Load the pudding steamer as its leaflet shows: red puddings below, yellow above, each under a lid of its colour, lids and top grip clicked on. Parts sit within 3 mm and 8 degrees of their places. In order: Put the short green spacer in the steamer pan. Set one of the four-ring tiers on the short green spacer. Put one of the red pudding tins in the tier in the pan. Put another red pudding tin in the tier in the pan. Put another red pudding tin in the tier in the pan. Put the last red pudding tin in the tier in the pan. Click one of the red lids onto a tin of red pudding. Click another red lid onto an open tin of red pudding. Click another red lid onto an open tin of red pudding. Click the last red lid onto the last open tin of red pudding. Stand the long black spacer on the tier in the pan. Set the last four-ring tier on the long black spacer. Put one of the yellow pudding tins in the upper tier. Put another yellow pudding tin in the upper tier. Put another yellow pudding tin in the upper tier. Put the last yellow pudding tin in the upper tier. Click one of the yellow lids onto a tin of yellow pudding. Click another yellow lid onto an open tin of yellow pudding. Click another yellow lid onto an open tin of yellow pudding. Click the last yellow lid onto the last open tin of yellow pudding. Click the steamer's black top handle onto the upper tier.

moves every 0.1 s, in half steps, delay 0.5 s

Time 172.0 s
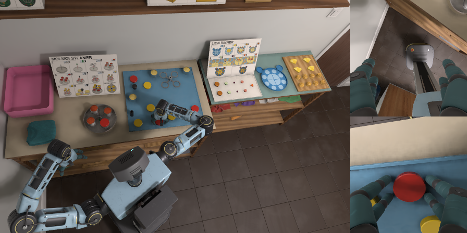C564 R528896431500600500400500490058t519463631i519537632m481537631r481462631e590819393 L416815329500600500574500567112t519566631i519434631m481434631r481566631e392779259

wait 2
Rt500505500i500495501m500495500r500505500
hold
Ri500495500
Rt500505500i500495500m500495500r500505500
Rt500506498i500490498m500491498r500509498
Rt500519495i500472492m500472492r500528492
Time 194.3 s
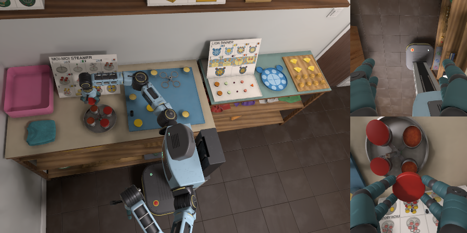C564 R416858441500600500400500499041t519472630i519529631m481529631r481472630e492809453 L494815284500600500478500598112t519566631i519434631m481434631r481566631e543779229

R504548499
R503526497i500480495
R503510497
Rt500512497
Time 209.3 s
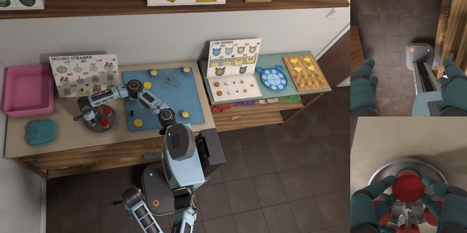C564 R414883418500600500435500576042t519471631i519529630m481528630r481471631e485822447 L494815284500600500478500598112t519566631i519434631m481434631r481566631e543779229

R501512502i502477492m502478493r502522493
R501518502i502477493m502478494r502523494
R501524502498500501500i502476493m502478493r502523493
R501526502t499515496i502476493m502477493r502524493
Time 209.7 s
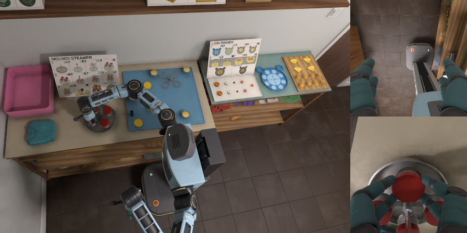C564 R414883418500600501435500576042t519471631i519529630m481528630r481471631e485822447 L494815284500600500478500598112t519566631i519434631m481434631r481566631e543779229

hold
R501522502
R501514502
R503506500t500516496i500475493m500476493r500525493
R503502500
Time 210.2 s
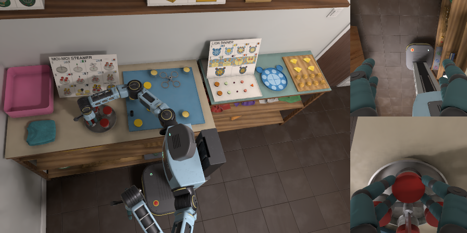C564 R414883418499600500435499576041t519471630i519529630m481528630r481472630e485823447 L495815284500600500478500598112t519566631i519434631m481434631r481566631e543779229

R503498500e503492503
R503496500
R503494500
R503494500
hold
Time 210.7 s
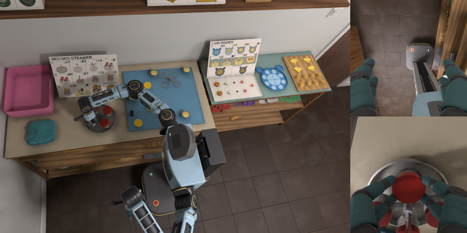C564 R414883418499600500435499576041t519471630i519529630m481528630r481472630e485823447 L494815284500600500478500598112t519566631i519434631m481434631r481566631e543779229

hold
Rt499515496i500476493m500477493r500524492
hold
Rt499511497i500482495m500483495r500518495
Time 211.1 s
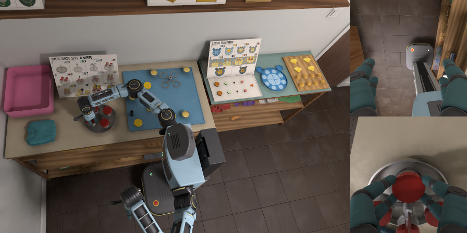C564 R414883418500600500435500576041t519472630i519529631m481528630r481472631e485822448 L494815284500600500478500598112t519566631i519434631m481434631r481566631e543779229

Rt500504499i500494499m500494499r500506499
Rt500499500i500501500m500501500r500499500
Rt500497500i500503500m500503500r500497500
Rt500495500i500505500m500505500r500495500
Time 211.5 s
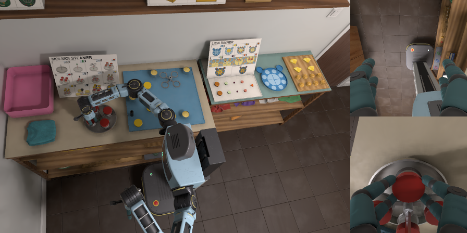C564 R414882418500600500435500576042t519471630i519529630m481528630r481472631e485821448 L494815284500600500478500598112t519566631i519434631m481434631r481566631e543779229

Rt500493500i500506500m500507500r500492500
Rt499494501r500492500
Rt499497501m500504501r500496500
R504494499
R511468501
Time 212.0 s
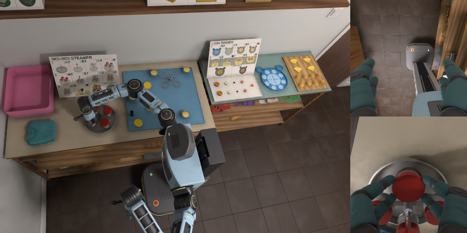C564 R414882418500600500435500576048t519468630i519532631m481531630r481468631e485821448 L494815284500600500478500598112t519566631i519434631m481434631r481566631e543779229

R519436505502498499500
R533398509502496496500
R544374512505494493500
R553362513506494492500
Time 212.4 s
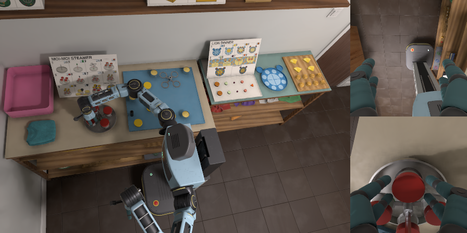C564 R415882418500600500435500576058t519463631i519537631m481537631r481462631e485821448 L494815284500600500478500598112t519566631i519434631m481434631r481566631e543779229

R564366517508492491500
R590404526511490488500
R616450533513486484500
R630508537514486483500
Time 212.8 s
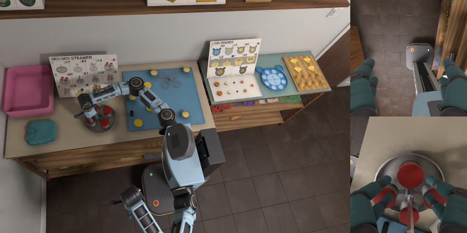C564 R419868419501600501433500574058t519463631i519537631m481537631r481462631e488818451 L494815284500600500478500598112t519566631i519434631m481434631r481566631e543779229

R633548537514486483500
R627576536516486484500
R625586533516484484500
R624590532516484484500
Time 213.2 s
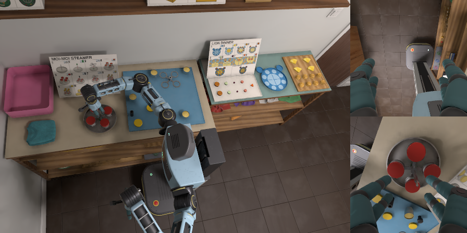C564 R433850424505600507429499570058t519463631i519537631m481537631r481462631e495814456 L494815284500600500478500598112t519566631i519434631m481434631r481566631e543779229

R622588530516486484500
R608578529512488487500e572500518
R587562523509490489500e558500514
R556538513
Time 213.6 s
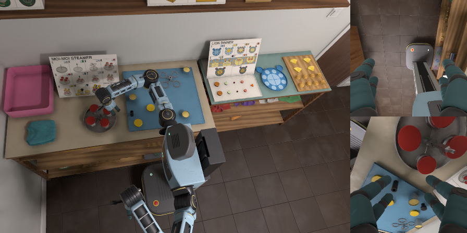C564 R455861430512598517423498564058t519463631i519537631m481537631r481462631e511815464 L494815284500600500478500598112t519566631i519434631m481434631r481566631e543779229

R528516505502498496500
hold
hold
hold
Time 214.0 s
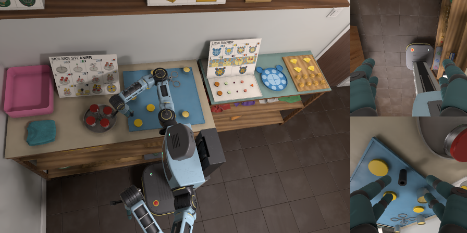C564 R473875436517595526418499557058t519463631i519537631m481537631r481462631e524815468 L494815284500600500478500598112t519566631i519434631m481434631r481566631e543779229

R502524499t500505500i500495501m500495500r500505500
R502548499
R502560499t500505500i500495500m500495500r500505500
R500554500t500504500i500495500m500495500r500505500
